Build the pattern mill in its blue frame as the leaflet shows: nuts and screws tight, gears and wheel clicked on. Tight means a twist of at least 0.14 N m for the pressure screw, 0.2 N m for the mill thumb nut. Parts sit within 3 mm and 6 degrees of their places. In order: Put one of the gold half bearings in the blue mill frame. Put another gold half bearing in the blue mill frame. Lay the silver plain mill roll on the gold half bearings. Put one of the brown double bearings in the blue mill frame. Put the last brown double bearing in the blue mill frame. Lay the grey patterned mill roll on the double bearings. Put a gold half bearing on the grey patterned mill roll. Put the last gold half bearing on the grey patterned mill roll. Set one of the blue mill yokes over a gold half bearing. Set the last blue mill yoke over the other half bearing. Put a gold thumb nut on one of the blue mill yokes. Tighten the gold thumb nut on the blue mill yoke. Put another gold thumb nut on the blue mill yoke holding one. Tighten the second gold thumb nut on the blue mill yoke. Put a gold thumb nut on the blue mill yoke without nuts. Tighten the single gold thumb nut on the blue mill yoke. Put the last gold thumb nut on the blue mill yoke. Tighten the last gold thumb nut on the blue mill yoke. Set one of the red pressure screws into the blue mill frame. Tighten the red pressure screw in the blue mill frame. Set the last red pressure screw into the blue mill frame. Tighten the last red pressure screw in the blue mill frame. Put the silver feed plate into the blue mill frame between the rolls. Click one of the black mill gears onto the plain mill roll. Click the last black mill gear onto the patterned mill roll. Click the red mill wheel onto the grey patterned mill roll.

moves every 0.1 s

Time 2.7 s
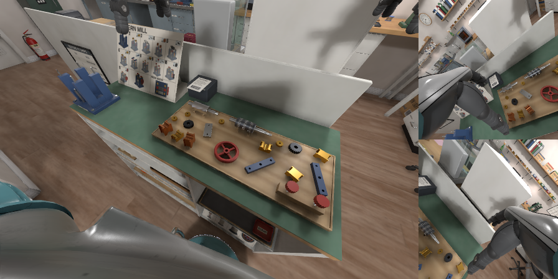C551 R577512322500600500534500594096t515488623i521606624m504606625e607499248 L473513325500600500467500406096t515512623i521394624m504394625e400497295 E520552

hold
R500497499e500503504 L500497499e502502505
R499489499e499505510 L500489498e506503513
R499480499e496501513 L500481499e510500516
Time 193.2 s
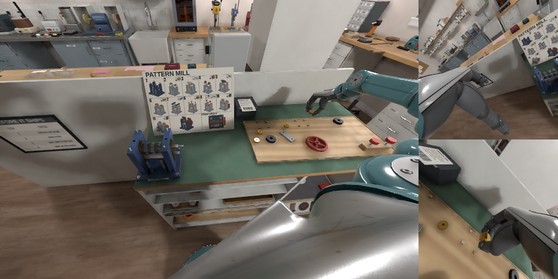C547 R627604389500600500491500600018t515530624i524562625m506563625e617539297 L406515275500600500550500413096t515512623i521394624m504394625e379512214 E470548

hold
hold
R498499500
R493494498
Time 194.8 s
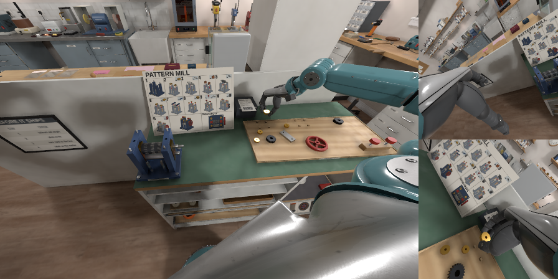C547 R559591371501600500447500585018t515530624i524562625m506563625e618535295 L406515275500600500550500413096t515512623i521394624m504394625e379512214 E470548

R435491484500481500500
R435491483499481501500
R435491483499481501500
R434491483500481500500e470510533
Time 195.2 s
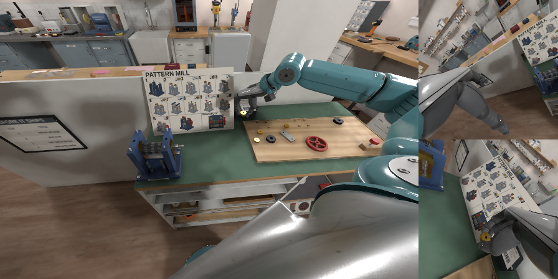C547 R532588364501600500426501567018t515530624i524562625m506563625e609541307 L406515275500600500550500413096t515512623i521394624m504394625e379512214 E470548

R434491483500480500500
R435490484500480501500
R435491483500481501500
R435491483500481501500
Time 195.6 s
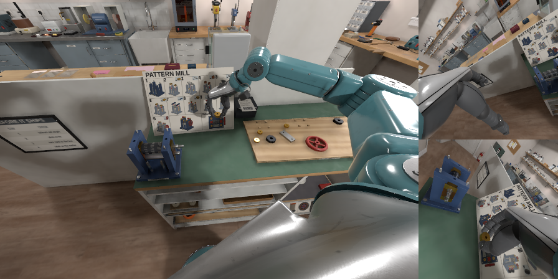C547 R504584357501600500410500544018t515530624i524562625m506563625e593545321 L406515275500600500550500413096t515512623i521394624m504394625e379512214 E470548

R435491483500481500500
R434492483500481500500e443501523
R434494483500481501500e441499518
R435496483500481501500
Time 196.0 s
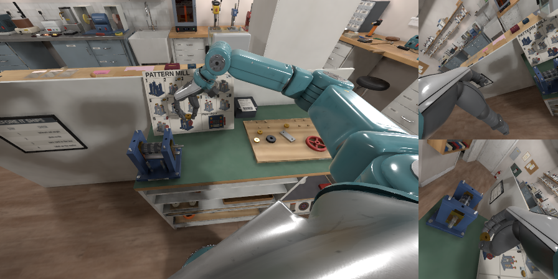C547 R477580350501600500401501517018t515530624i524562625m506563625e569546331 L406515275500600500550500413096t515512623i521394624m504394625e379512214 E470548

R437498483500481501500
R445499486501484500500
R456500489501487500500
R470500492500491501500
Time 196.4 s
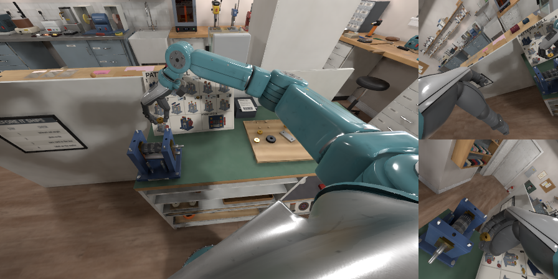C547 R454580344501600500400501493018t515530624i524562625m506563625e545547332 L406515275500600500550500413096t515512623i521394624m504394625e379513214 E470548

R478500494500495501500
R474500494500498501500
R465500491
R465501491
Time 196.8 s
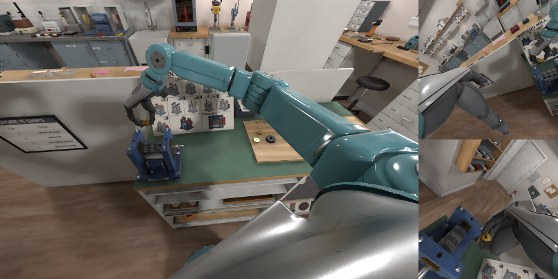C547 R442580341500600500401500488018t515530624i524562625m506563625e533547330 L406515275500600500550500413096t515512623i521394624m504394625e379513214 E470548

R472503493501500500500e474494493
R483504496
R490504497
hold
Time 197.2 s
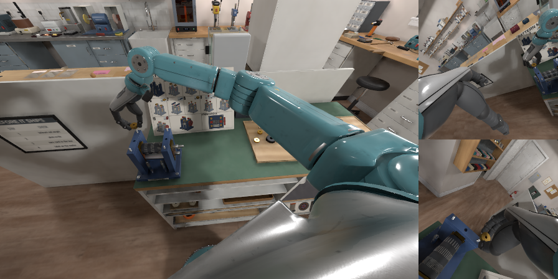C547 R433582339500600501401500488018t515530624i524562625m506563625e525545328 L406515275500600500550500413096t515512623i521394624m504394625e379513214 E470548

hold
hold
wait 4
R500501500
R500503500
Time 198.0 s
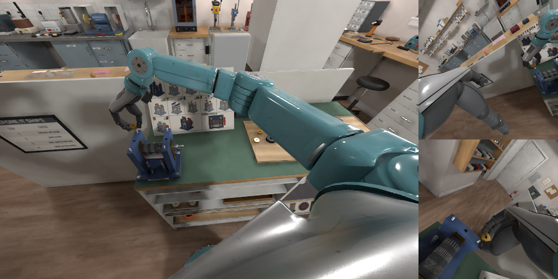C547 R433582339500600501401500488018t515530624i524562625m506563625e525545328 L406515275500600500550500413096t515512623i521394624m504394625e379513214 E470548

R501504500
R501505500
R500505501
R500505500
